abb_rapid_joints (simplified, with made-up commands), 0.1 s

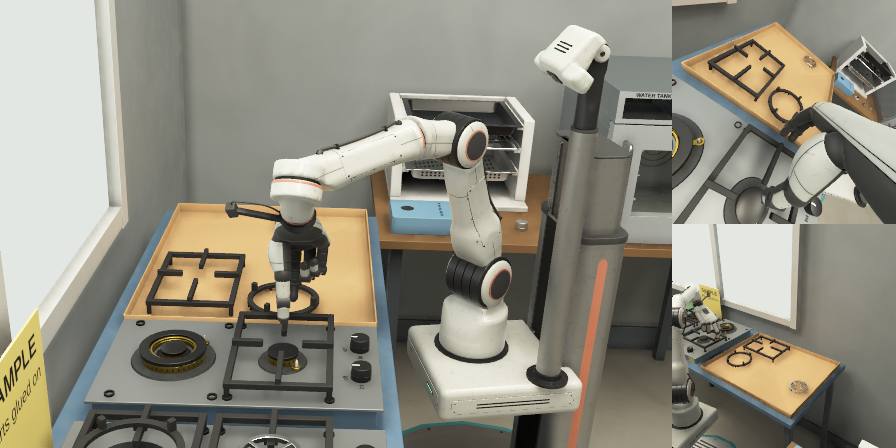R joints -32 13 83 -67 129 85, 518 189 931, 4 15 -99, -18 -97 -15, 104, tips 21 4 177, 34 129 178, 9 130 178, -14 57 94, -31 56 84. Torso joints 289. Base. Camera 693 1607 1676, -17 -91 -38, -98 17 3
MoveAbsJ [-32.1,13.4,82.6,-67.3,128.6,85.2], v10, fine, tool0;
g_MoveTo 104.5;
Set_thumb [20.9,3.6,176.8];
Set_index [33.7,129.1,178.1];
Set_middle [9.1,129.7,178.3];
Set_ring [-13.7,56.9,93.6];
Set_little [-30.6,55.5,84.4];
Set_torso [289.1];
Set_base [0.0,0.0,0.0];

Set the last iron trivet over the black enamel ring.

MoveAbsJ [-32.1,13.6,81.3,-68.7,130.6,83.4], v80, fine, tool0;
g_MoveTo 104.3;
Set_thumb [20.9,3.1,176.8];
Set_index [33.7,128.9,178.1];
Set_middle [9.2,130.0,178.3];
Set_ring [-13.8,56.8,93.5];
Set_little [-30.4,55.5,84.6];
Set_base [-0.1,-0.1,0.0];
